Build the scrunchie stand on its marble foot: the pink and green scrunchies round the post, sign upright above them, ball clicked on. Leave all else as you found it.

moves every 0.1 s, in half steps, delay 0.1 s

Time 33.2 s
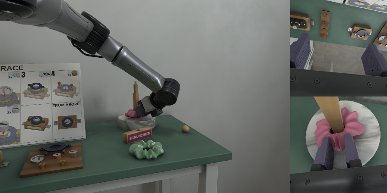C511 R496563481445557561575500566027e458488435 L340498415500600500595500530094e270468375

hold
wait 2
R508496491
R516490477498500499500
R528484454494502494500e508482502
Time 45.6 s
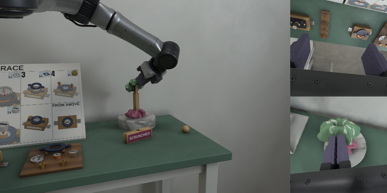C511 R495532482446557561575500566002e451466435 L340498415500600500595500530094e271468375

R500528500
R500518500
R500510500
hold
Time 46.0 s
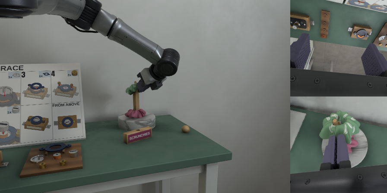C511 R495538482446557561575500566002e452470436 L340498415500600500595500530094e271468375

hold
hold
R496506502
R493514503
R493522503
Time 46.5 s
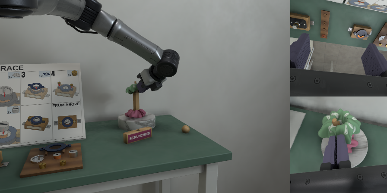C511 R495539483446557561575500566002e452470436 L340498415500600500595500530094e270468375

R497526501
R503530495
R506530494
R504528498
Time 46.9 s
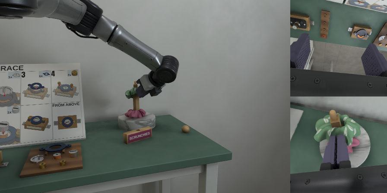C511 R495544482446557561575500566002e453474436 L340498415500600500595500530094e271468375

R499528502
R495528504
R495528504
R499528502
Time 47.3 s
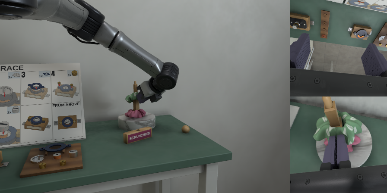C511 R495550483446557561575500566002e454478436 L340498415500600500595500530094e271468375

R500526500
R501532494
R502536489
R497524493
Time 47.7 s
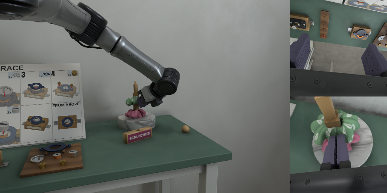C511 R495555482445557561575500566002e455482436 L340498415500600500596500530094e271468375

hold
hold
hold
R501500498500500500528
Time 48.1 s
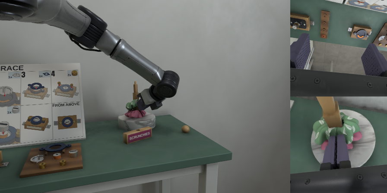C511 R495556482446557561575500566002e456483435 L340498415500600500595500530094e270468375

hold
hold
hold
hold
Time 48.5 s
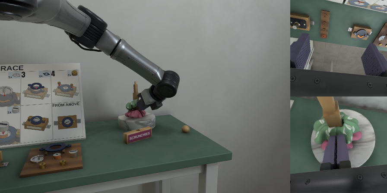C511 R495556482446557561575500566005e456483435 L340498415500600500595500530094e271468375

hold
hold
hold
hold
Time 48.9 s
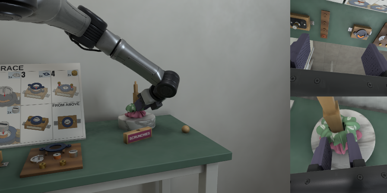C511 R495556482446557561575500566030e456483435 L340498415500600500595500530094e271468375

hold
R507496492
R515490483497502501500
R524484472495506501500
R527484467490512501503
R520488470483518501500
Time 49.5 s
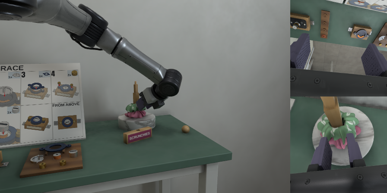C511 R498555479447558561576501565030e457482435 L340498415500600500595500530094e270468375

R511494474476524502500
R504498477473526502500
R502502478473528502500
R500504477473528502500
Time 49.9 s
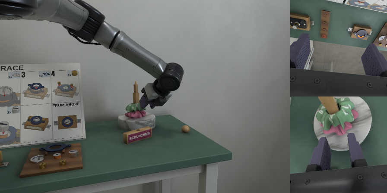C511 R501553473454566560584510553033e454478436 L340498415500600500595500530094e271468375

R498504476473528502503
R498504476473528502500
R497504477471528501500e472484500
R495504476471528501500e475480499
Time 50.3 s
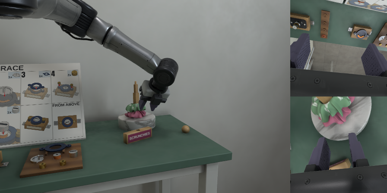C511 R501554468464576555592520532036e448475436 L340498415500600500595500530094e271468375

R494506475473528502500e475488499
R494508475473528502500e473492498
R494506475473528502503
R493506477473528502500
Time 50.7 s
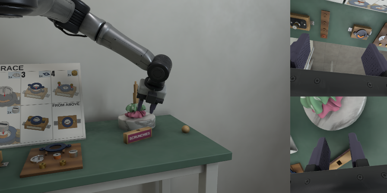C511 R500555463473585545596526508036e443472436 L340498415500600500595500530094e271468375

R494506475471526501504
R492508474471526501500
R492508474473528502500
R491508476473528502500
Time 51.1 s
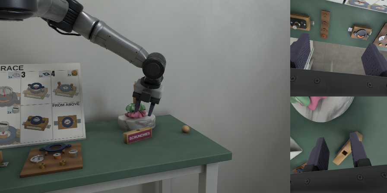C511 R498556458480593530595526481040e438471435 L340498415500600500595500530094e271468375

R491508476473528502500
R491510476473528502500
R491512476473528502500
R490512478471528501500
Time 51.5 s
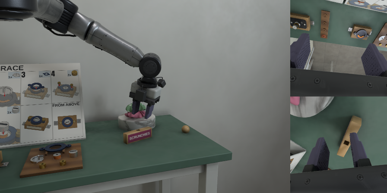C511 R497558453483597517589523460040e434472435 L340498415500600500595500530094e271468375

R490510478471528501500
R491512480473528502500
R492514482473526502500
R494516483474526501500
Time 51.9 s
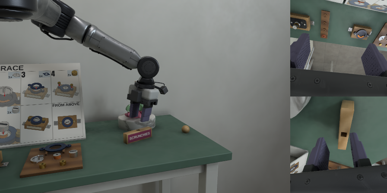C511 R494560448483599499576513436040e432475435 L340498415500600500595500530094e271468375

R494516487476524502500
R494514490483520501500
R497508493487512502500
R499504497493506500500
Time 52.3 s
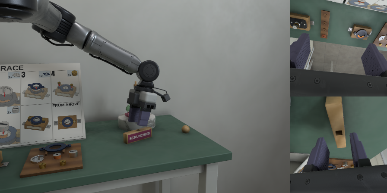C511 R493563445481597487565503424040e432480435 L340498415500600500595500530094e271468375

hold
hold
hold
R500508500
R500520500
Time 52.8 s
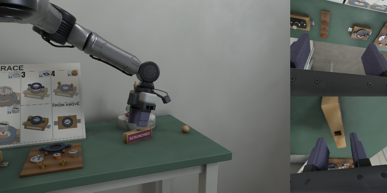C511 R493564445480597484562499421040e432481435 L340498415500600500595500530094e271468375

R500532500
R500540500
R500540500
R500534500
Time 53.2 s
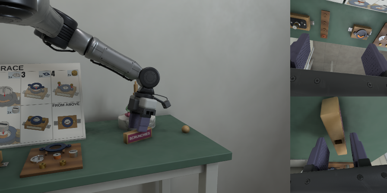C511 R493570445480597483562499421040e434485435 L340498415500600500595500530094e271468375

R500522500
R500512500
R499504502
hold
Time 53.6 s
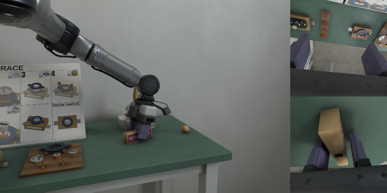C511 R493575445480597484562500421040e435488435 L340498415500600500595500530094e271468375

R500500500
hold
R500500500500500500460
hold
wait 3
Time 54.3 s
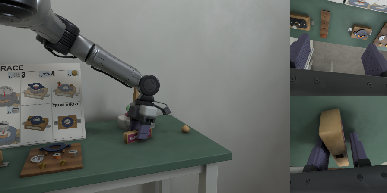C511 R493575445480597484562500422040e435488435 L340498415500600500595500530094e271468375

hold
hold
hold
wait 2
R500490500
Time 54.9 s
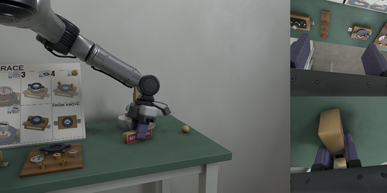C511 R493575445480597484562500422022e435488435 L340498415500600500595500530094e271468375

R501474503
R500446512
R499424521
R498408534500498500500
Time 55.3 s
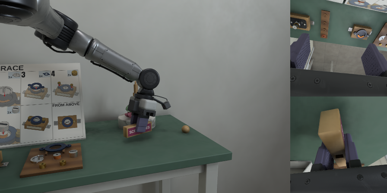C511 R493568446480597484562500422022e434485435 L340498415500600500595500530094e271468375

R496404546
R496404558500496500500
R494408564e507444500
R496412570499498502500e513450498
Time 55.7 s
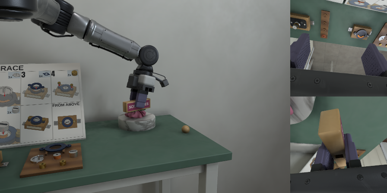C511 R492548456481597483564500423022e432473435 L340498415500600500595500530094e271468375

R495416574500498500500
R495422579500496500500
R496428581
R495448583
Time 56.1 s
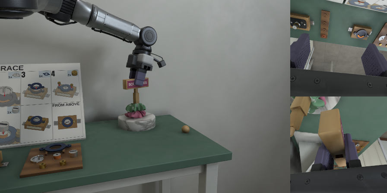C511 R491531472481597483565499424022e435465435 L340498415500600500595500530094e271468375

R496472577502498501500
R494496557
R497510533
R498512515
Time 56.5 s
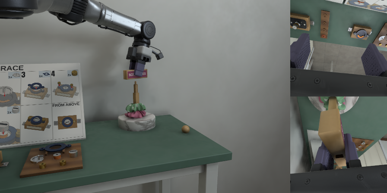C511 R490526486481597483566500425022e444465435 L340498415500600500595500530094e270468375

hold
hold
hold
R500502500
R500508500
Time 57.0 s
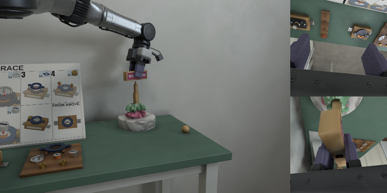C511 R490527487480597483566500425022e445467436 L340498415500600500595500530094e271468375

R500510500
R500512500
R500510500
R500512500
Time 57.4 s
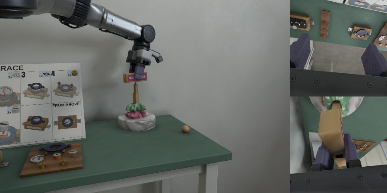C511 R490529487480597483566500425022e445468436 L340498415500600500595500530094e271468375

R500510500
R500510500
R502510501
R502510501
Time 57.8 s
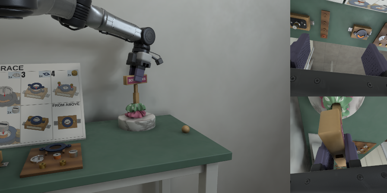C511 R490531487480597483566500425022e445469436 L340498415500600500595500530094e271468375

R500510500
R498510499
R499512497
R501512498
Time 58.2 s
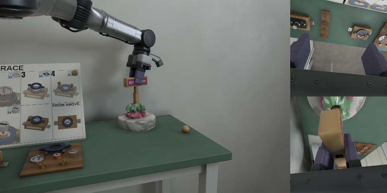C511 R490533487480597483566500425022e446470436 L340498415500600500595500530094e271468375

R501510498
R503510499
R501510498500498500500
R501510498
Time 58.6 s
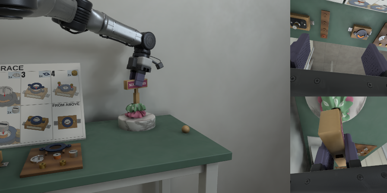C511 R491536487480597483566500425022e446472436 L340498415500600500595500530094e271468375

R501510498
R501512498
R500512500
R500510500
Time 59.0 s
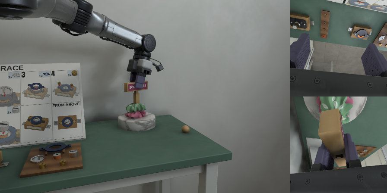C511 R491538486481597483567500425022e446473436 L340498415500600500595500530094e271468375

R500510500
R500510500
R500508500
hold
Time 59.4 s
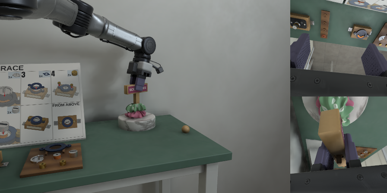C511 R491540486481597483567500425022e446475436 L340498415500600500595500530094e271468375

hold
hold
R500502500500500500518
hold
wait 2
